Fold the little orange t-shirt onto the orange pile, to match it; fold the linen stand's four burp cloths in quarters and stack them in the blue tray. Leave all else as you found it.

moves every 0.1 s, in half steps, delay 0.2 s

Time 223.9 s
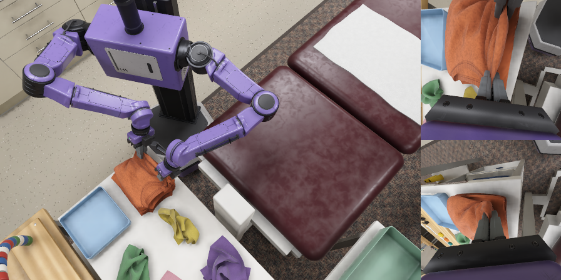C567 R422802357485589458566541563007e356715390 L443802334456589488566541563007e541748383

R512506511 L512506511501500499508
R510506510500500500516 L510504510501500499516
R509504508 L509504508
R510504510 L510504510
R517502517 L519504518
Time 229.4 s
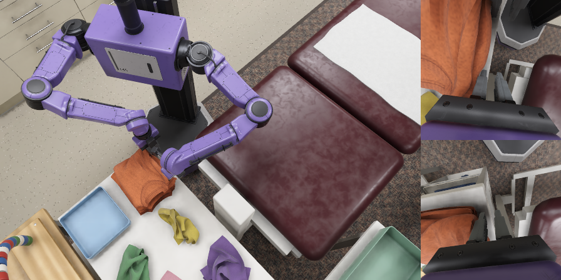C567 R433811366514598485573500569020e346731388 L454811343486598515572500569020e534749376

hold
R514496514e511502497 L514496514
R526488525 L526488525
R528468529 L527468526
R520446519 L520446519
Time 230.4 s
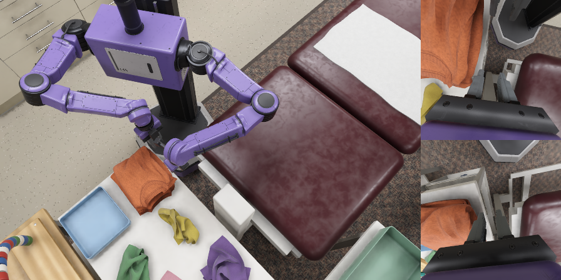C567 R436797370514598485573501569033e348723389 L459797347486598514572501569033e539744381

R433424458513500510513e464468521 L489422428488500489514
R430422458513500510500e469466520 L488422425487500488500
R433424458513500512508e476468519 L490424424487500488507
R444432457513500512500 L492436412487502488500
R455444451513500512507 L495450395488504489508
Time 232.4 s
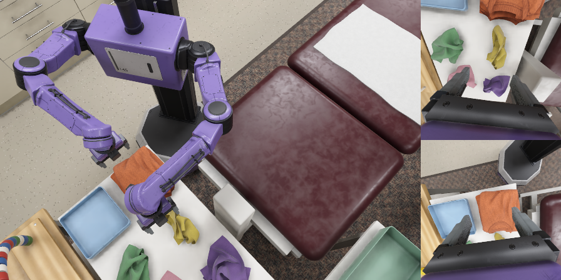C567 R409762343490599510573500569090e352709393 L455765287508599489579500561077e500724359

L519596509514532508487e527554501
L519598509514534508500e523552502
L514590511511532508500e521544504
L511564508509522505500e511534500
L506532506e506520500
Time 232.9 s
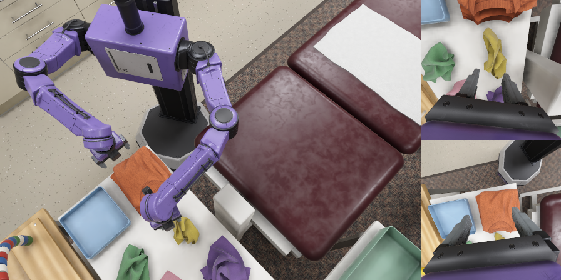C567 R409762343490599510573500569090e352710393 L459785288501600498591500541050e505734359

Le501504501
hold
hold
hold
R500500500
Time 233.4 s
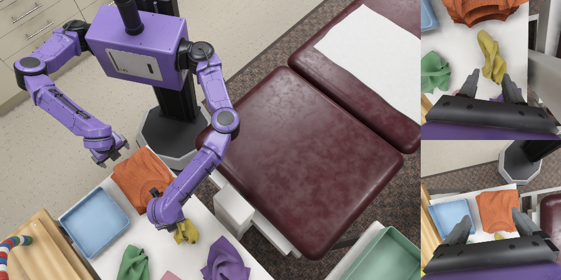C567 R409762343490599510573500569090e352710393 L459790289500600500593500537050e506737359

L497514506500494500482
L490540516500480500500
L488556521500476500500
L490556516500482500500
L496550507
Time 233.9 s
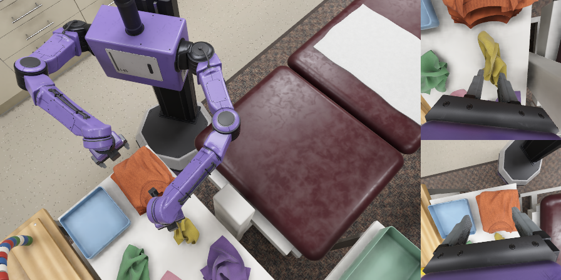C567 R409762343490599510573500569090e352710393 L458795291500600500590500544032e507739359

L499546501
L500536500
L499522501
hold
hold
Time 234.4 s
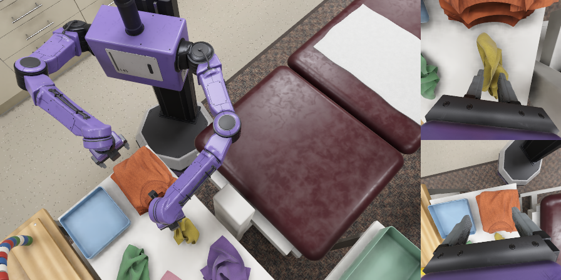C567 R409762343490599510573500569090e352710393 L458804292500600500588500547032e507743359

L500498500500500500480
hold
hold
L500500500
L500500500500500500488
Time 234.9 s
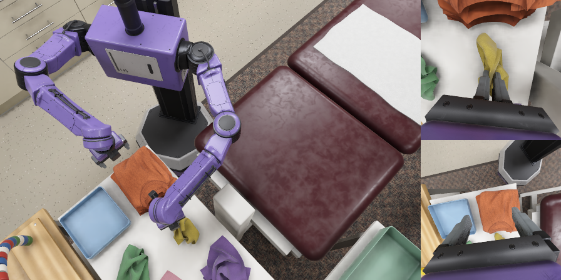C567 R409762343490599510573500569090e352710393 L458804292500600500588500547012e507743359

hold
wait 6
L500462500494500500500
L501424499490500502500
L501392499484500502500
L503386500484500502500
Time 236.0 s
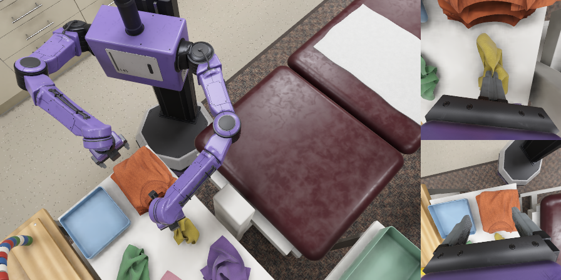C567 R409762342490599510573500569090e352710393 L458801292500600499588501547002e509741360

L501386501484500502500e520458511
L501386499484500502500e517460511
L500384500482500502500e519462512
L501378501479500502500
L502376504476500502500
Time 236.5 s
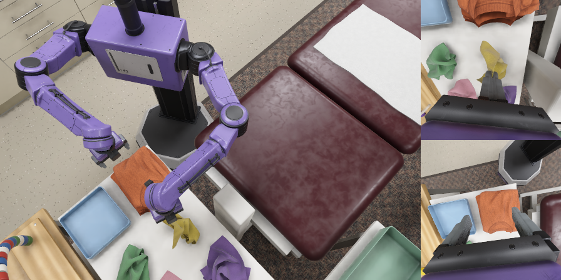C567 R409762343490599510573500569090e352710393 L458777291498599487588508547002e514732362

L502374504475500503500
L502374504475500503500
L500376506475500503500
L500374506475500503500
L502374504473500502500
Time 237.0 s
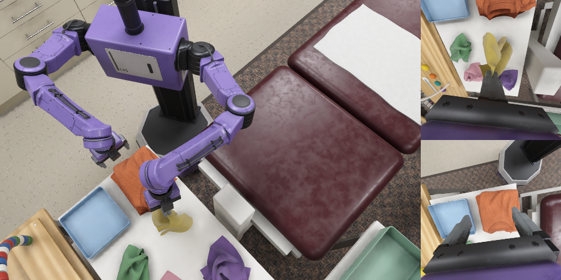C567 R409762343490599510573500569090e352710393 L458750292496595469588518544002e517722366

L502372504473500502500e499462516
L500374506473500502500
L499372504475500503500
L499380504475500503500
L500414503
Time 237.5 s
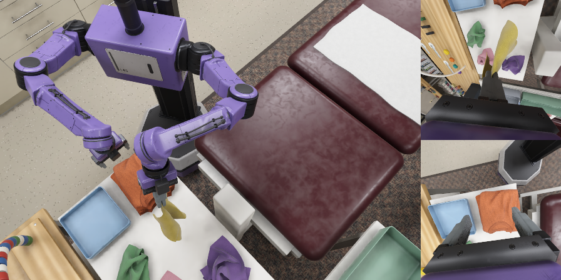C567 R409762343490599510573500569090e352710393 L459723293494587451587528540002e517713370

L500456503490500502500
hold
hold
hold
hold
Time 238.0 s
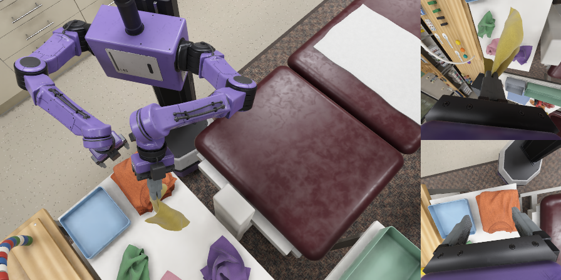C567 R409762343490599510573500569090e352710393 L459709294493582443587533537002e516709371

hold
hold
hold
hold
hold
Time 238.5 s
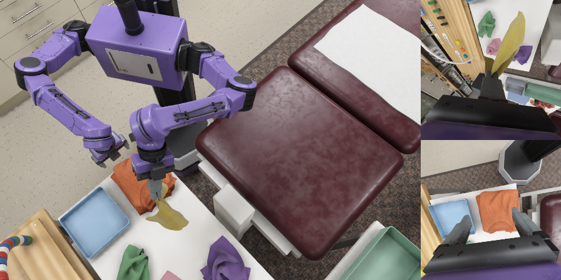C567 R409762343490599510573500569090e352710393 L458710294493582443587533537002e516709371

hold
hold
hold
hold
hold
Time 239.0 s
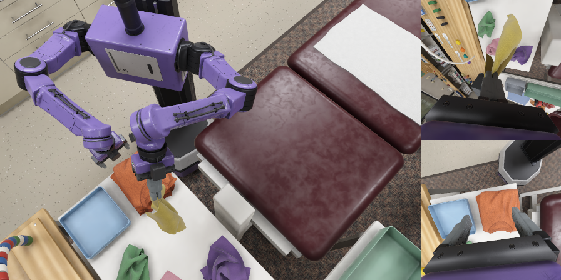C567 R409762343490599510573500569090e352710393 L458710294493582443587533537002e516709371

hold
hold
hold
hold
hold
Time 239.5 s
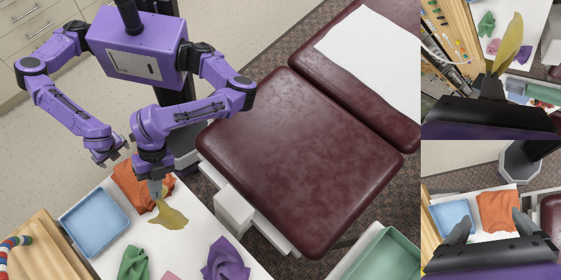C567 R409762343490599510573500569090e352710393 L458710294493582443587533537002e516709371

hold
hold
hold
hold
hold
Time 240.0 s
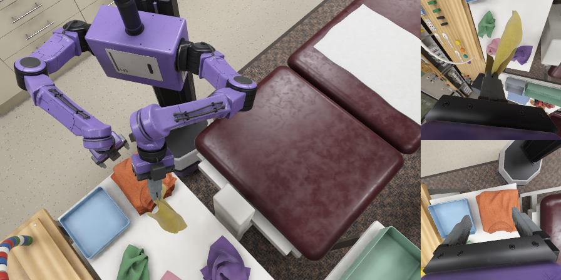C567 R409762343490599510573500569090e352710393 L458710294493582443587533537002e516709371

hold
hold
hold
hold
hold
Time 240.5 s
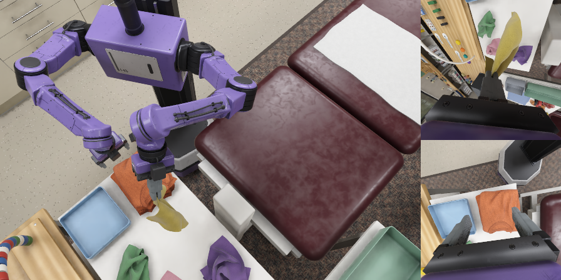C567 R409762343490599510573500569090e352710393 L458710294493582443587533537002e516709371

hold
hold
hold
hold
hold
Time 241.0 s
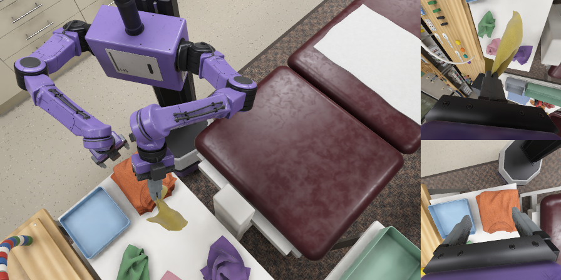C567 R409762343490599510573500569090e352710393 L458710294493582443587533537002e516709371

R468500528497498497500 L476500513502496504500
R436500552494496494500 L454502525504492507500
R410500574491496492500e368494551 L433502535506490511500
R400498581493496490500e366504562 L423500540506488511500
R401500583493496490500e371512571 L424502538507488513500
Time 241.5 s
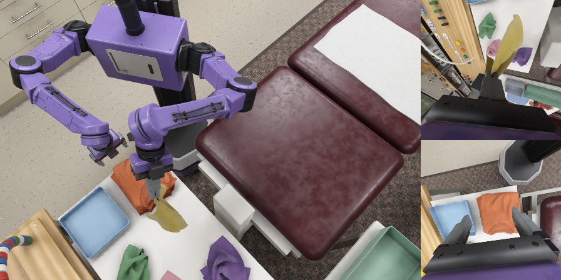C567 R403762347492599508572500570090e339709398 L455710296492583444585535540002e514708370

R406500581494494492500e382516580 L430504538507490513500
R408500581494494492500e387520589 L432504537509490514500
R406498581494494492500e396526597 L430502538507490513500
R404498583494496492500e402534605 L427502538509488511500
R403500581494496492500 L427502538509488511500
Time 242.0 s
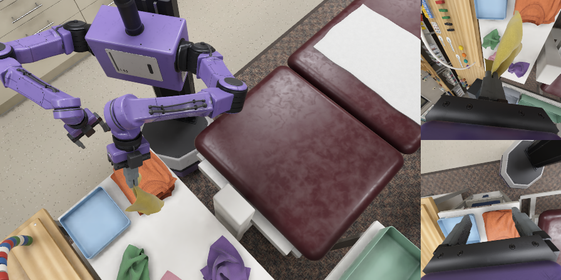C567 R383762365499600501569500572090e313713416 L439711304489585448578540549002e507706368

R404500580494496492500 L429502537507490513500
R404500580493494493500 L430504538507490513500
R406500581494494494500 L430504538507490513500e456502488
R407500583496494493500 L430504538507488513500e453502488
R404500583494494492500 L429502537507488513500e453504491
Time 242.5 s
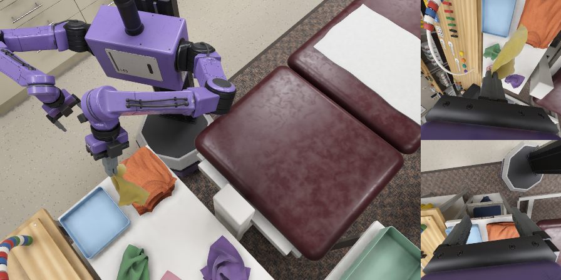C567 R362762382505600495566500575090e296722443 L424711312486587452570543557002e498705366

R404500580494496492500 L429502537507488513500
R406500581493496493500 L429502537507490513500
R411500578494496494500 L432502537507490513500
R438500557496496496500 L454502525
R467500529 L476502513
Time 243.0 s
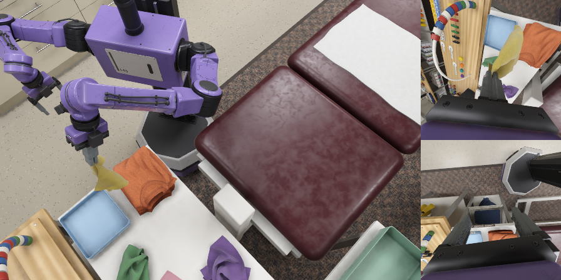C567 R342762399512599490564500577090e294740474 L408712320483588456561545565002e487705365

hold
hold
hold
hold
hold
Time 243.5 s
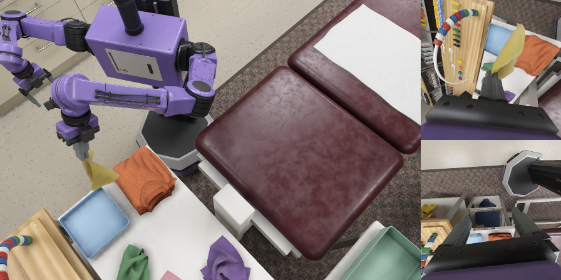C567 R336762404513598488563501578090e296744479 L404712323481588457558545567002e485705365

hold
L501498501
R500498500
hold
hold
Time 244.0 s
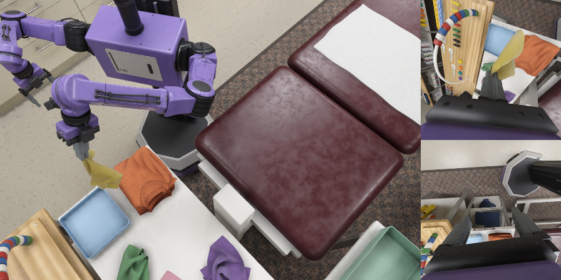C567 R336762405513598489563501578090e296744479 L404712323481588457558545567002e485705365

L500500500
hold
hold
B500500501
B499500506
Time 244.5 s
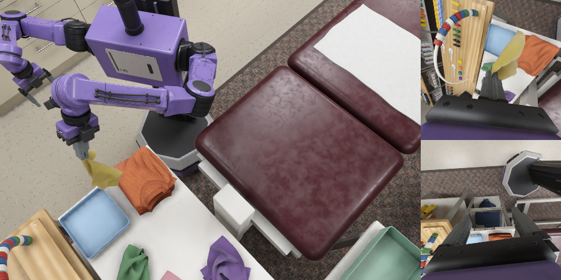C567 R336762405513598489563501578090e296744479 L404712323481588457558545567002e485705365

B498500516
R501500501 B496500527
R503500500 L506500500 B494500537
B493500546
R503500500 B492500555
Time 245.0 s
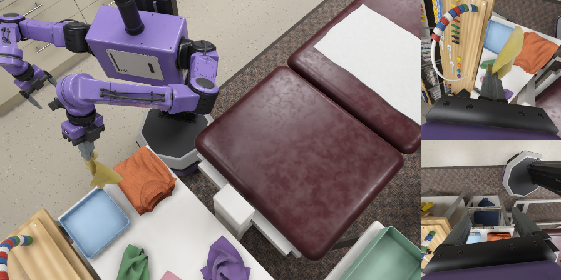C567 R339762401514598489558500581090e295744472 L411712323483588456555545570002e492705371

B491499562
L503500500500498500500 B490499569
B489499574
R503498500 B488499578
B488499580
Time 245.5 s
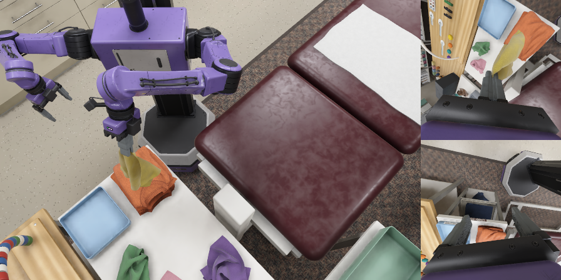C567 R355762387516598493539500592090e297744445 L443712327494588453537545581002e512705393

B488499582
B488499583
B488499582
R500500500500498500500 B488499579
B488499576
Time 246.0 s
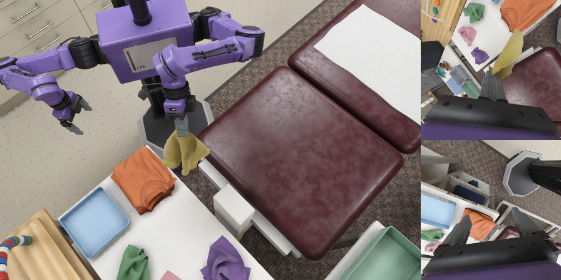C567 R381762375517598498510500599090e308743412 L483712344508588454512545588002e529705427

R499500501 B489499571
B491499565
B492499557
R499500499 L499500499 B493499549
B494500540
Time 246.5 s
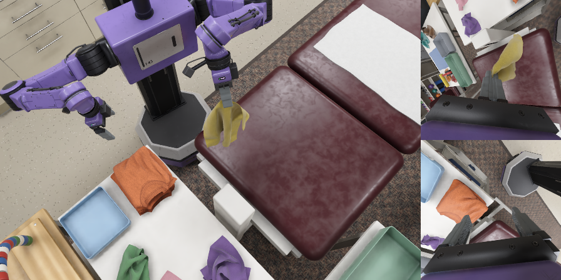C567 R406762371517598503483500599090e325743388 L512712368520588457488546588002e535705458

R497500500500502500500 B495500531
B496500522
L497500497 B498500512
R497500500 B505500507
L498500496 B517500512
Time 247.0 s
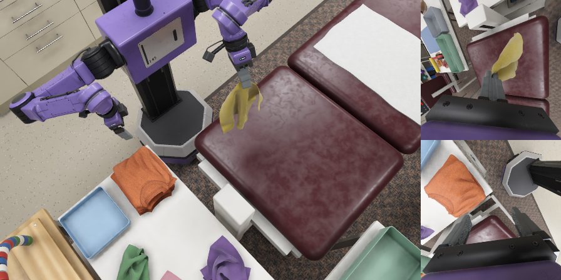C567 R417762372517598504472500596090e333744380 L523712381525588460477546586002e535705472

B532500525
R508502494 L511506494 B546501537
B555502545
B557502547
R504500501 B554502543
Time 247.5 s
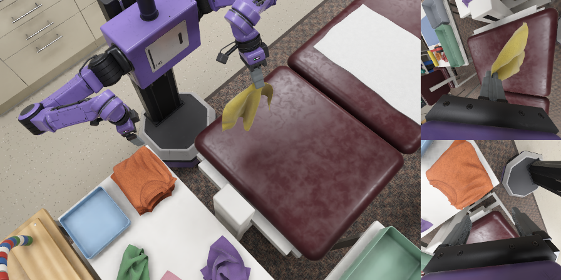C567 R435762360517598506464501593090e355744359 L540712378528588462471546584002e547705469

B546502536
B533501527
R494498503 L494496503 B517500513
L492494503
hold
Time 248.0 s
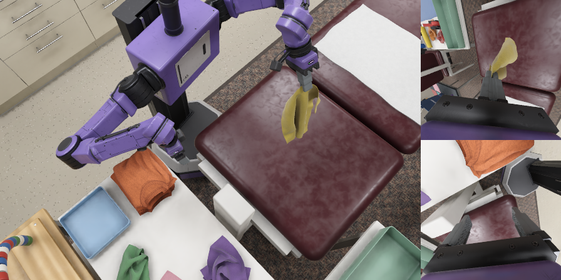C567 R469763346515599508452500588090e385743337 L571713377532588466459545580002e562705469

hold
hold
hold
L503502500
hold
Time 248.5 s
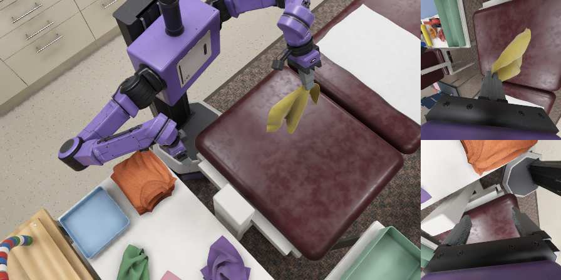C567 R468762346515598508452500588090e384744337 L570712377533588466460546579002e562705468

hold
hold
hold
R500500500
hold
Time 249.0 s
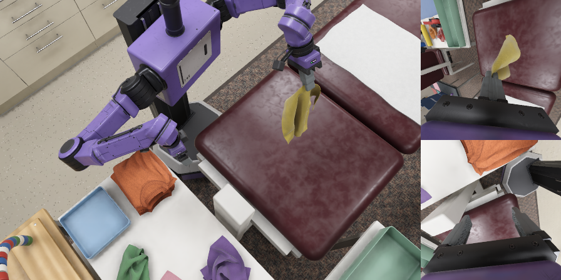C567 R468762346515598508452500588090e384744337 L570712377533588466460546579002e562705468

hold
hold
hold
hold
hold
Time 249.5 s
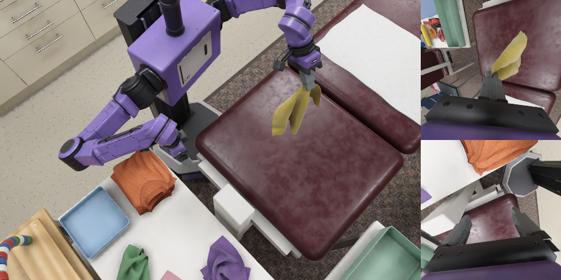C567 R468762346515598508452500588090e384744337 L570712377533588466460546579002e562705468

hold
hold
hold
hold
hold
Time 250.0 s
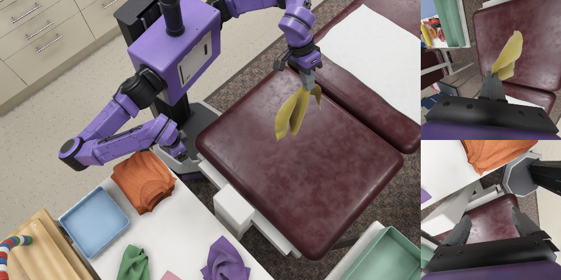C567 R468762346515598508452500588090e384744337 L570712377533588466460545579002e562705468

hold
hold
hold
hold
hold
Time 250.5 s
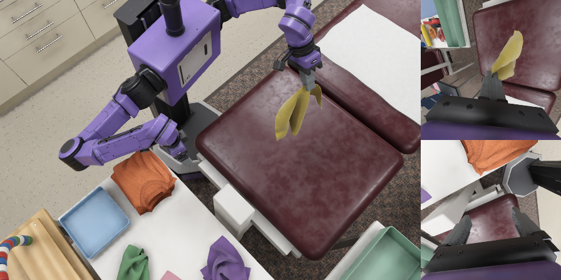C567 R468762346515598508452500588090e384744337 L570712377533588466460545579002e562705468

hold
hold
hold
hold
hold
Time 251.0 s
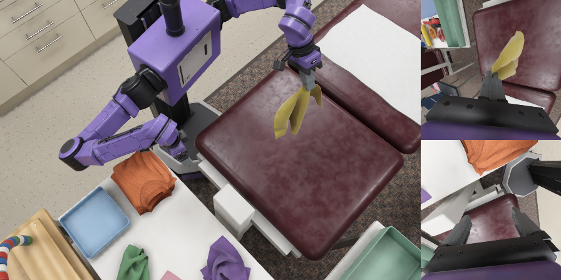C567 R468762346515598508452500588090e384744337 L570712377533588466460545579002e562705468

hold
hold
hold
hold
hold
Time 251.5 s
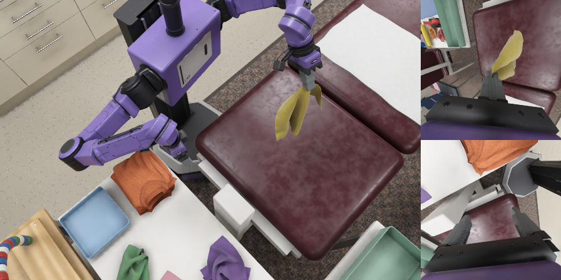C567 R468762346515598508452500588090e384744337 L570712377533588466460545579002e562705468

hold
hold
hold
hold
hold
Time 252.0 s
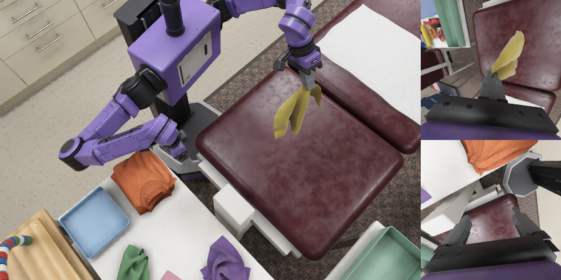C567 R468762346515598508452500588090e384744337 L570712377533588466460545579002e562705468

hold
hold
hold
hold
hold
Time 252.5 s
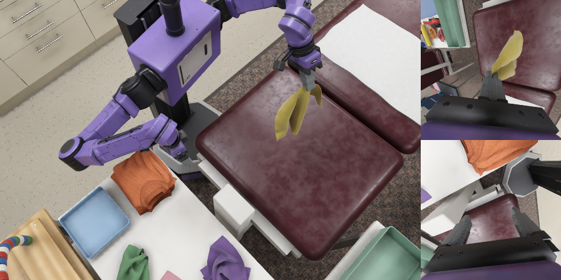C567 R468762346515598508452500588090e384744337 L570712377533588466460545579002e562705468

hold
hold
hold
hold
hold
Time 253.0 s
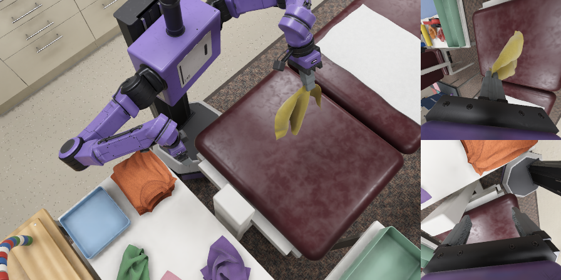C567 R468762346515598508452500588090e384744337 L570712377533588466460545579002e562705468

hold
hold
R517500502500498500500 L511532491499498501500
R533500506501496499500 L522562483497494503500
R547500509501494499500 L532590475497492503500
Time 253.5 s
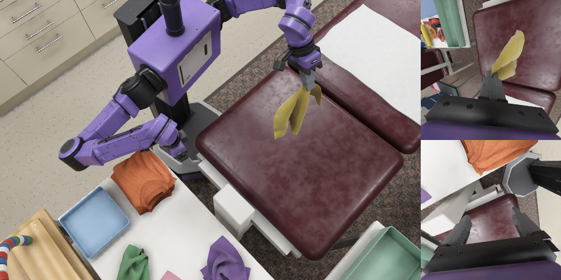C567 R468762346515598508452500588090e384743337 L570712377533588466460546579002e562705468

R551500510503492497500 L536596471496492504500
R550500509 L535596472496492504500
R547500509501494496500 L532594472496492504500
R547500509501494496500 L531594474497492503500
R547500509501492496500 L528594477497492503500e515564493
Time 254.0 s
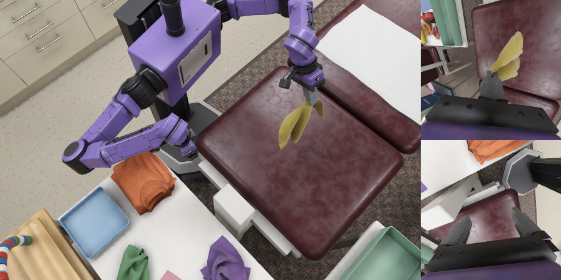C567 R478762348516598510448500586090e392737332 L576731371532588466454546576002e567717467

R544502509503492497500 L506590500499492504500
R540506508501492499500 L479586525500494506500
R536508509501492499500 L459582546502496504500
R533508509500492497500 L450580555503496506500
R534508508500492497500 L447582555503496506500
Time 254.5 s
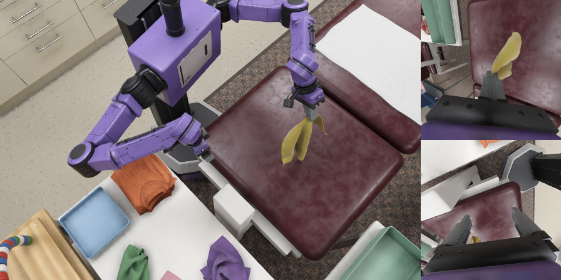C567 R487763349517598512444499583090e399732328 L578750371532589467449546573002e572729469

R534510505500492497500 L449582553504496507500
R534510505501492499500 L450584552504496507500
R534510505503492497500 L452582553504496507500e509544534
R534508508 L449582553504496507500e506548534
R534510508500494497500 L449582553504496507500
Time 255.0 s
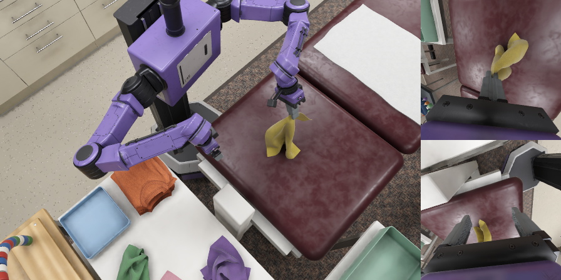C567 R495765351517598514439500579090e406730326 L567768382529590469446542572002e575738478

R536510506500492497500 L449582553
R536508506500492497500 L449582553506496506500
R537510508501494499500 L445580558506496506500
R538512509501496499500 L441578562507496510500
R540514508501496499500 L439576564507498510500e496540533
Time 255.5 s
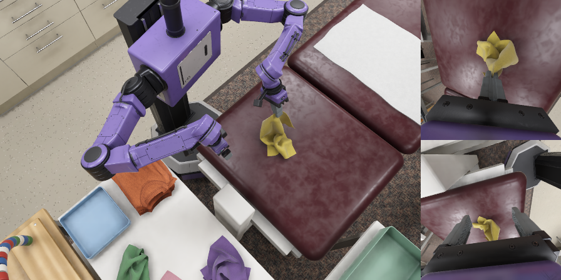C567 R502767352518597515434500576090e413728324 L556785394526592472442538572002e576747485

R540514510 L438578565509498511500e494542530
R540514510501498499500 L438576565509498508500e494542530
R540516510501498499500 L436576566509496508500
R541514509 L436576566509496508500
R538514509500496497500 L439572564507498510500
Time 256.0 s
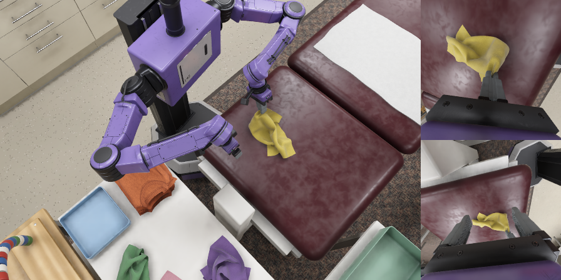C567 R511770354518597517433499574090e421725323 L543802407521595478439530573002e575755492

R527510506 L457550545
hold
R504500501 L493506507501500501500
hold
L500500500
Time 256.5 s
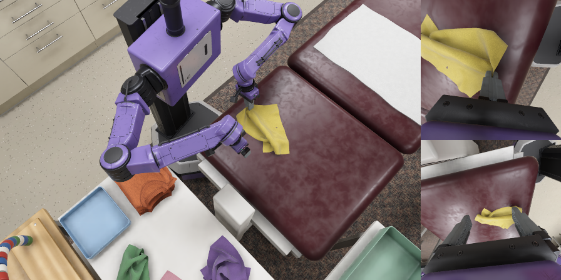C567 R517772355518597517431500573090e426725323 L534813418517597481436525573002e574760496

R500500500 L500500500
hold
hold
L500500500
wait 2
L497502503500500500523
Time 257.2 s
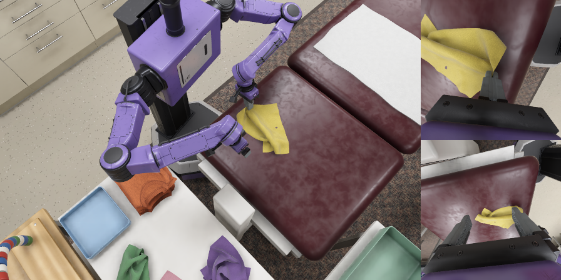C567 R517772355519597517431500573090e426725323 L534813417517597482436525573002e574760496

R504502501500500500490 L493498507501498501527
R527514506497492503500 L493484510504492504500
R554528513493482507480e576500501 L497466511507486510503
R575540517490474510500 L500454511509482514500
R584544519489470509494 L506454511510480515500
R584548522490468507500 L521470509509474514500e502496513
